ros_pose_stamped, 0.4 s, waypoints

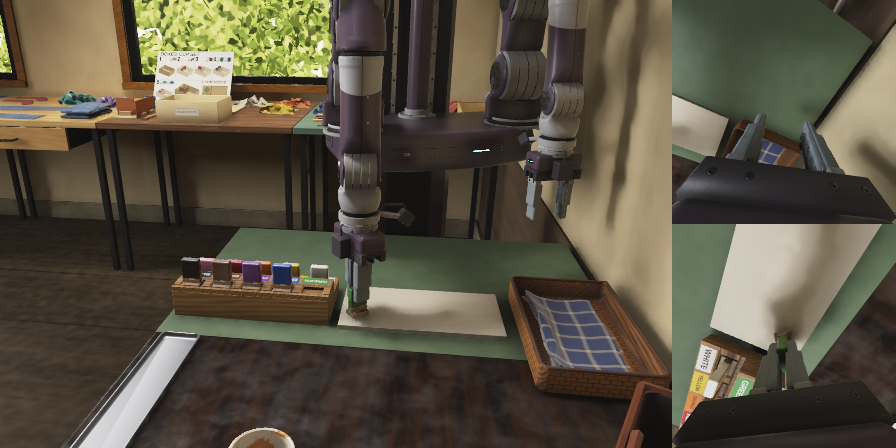R 364 -253 58, 1 0 -100, 95 30 1, 12. L 276 160 146, 0 0 -100, 5 100 0, 50. Base. Camera 1214 -479 525, -91 20 -36, 21 98 0
right_pose: {position: {x: 0.3644, y: -0.2532, z: 0.0582}, orientation: {x: 0.591, y: 0.807, z: 0.002, w: 0.005}}
right_gripper: {position: 0.0123}
left_pose: {position: {x: 0.2762, y: 0.1602, z: 0.1463}, orientation: {x: -0.025, y: -1.000, z: -0.001, w: 0.002}}
left_gripper: {position: 0.0500}
base: {forward: 0.0000, left: 0.0000, turn_left: 0.000}

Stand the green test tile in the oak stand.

right_pose: {position: {x: 0.3623, y: -0.2606, z: 0.1173}, orientation: {x: 0.647, y: 0.762, z: 0.000, w: 0.001}}
right_gripper: {position: 0.0097}
left_pose: {position: {x: 0.2761, y: 0.1603, z: 0.1463}, orientation: {x: -0.025, y: -1.000, z: -0.001, w: 0.002}}
base: {forward: 0.0002, left: 0.0000, turn_left: 0.000}
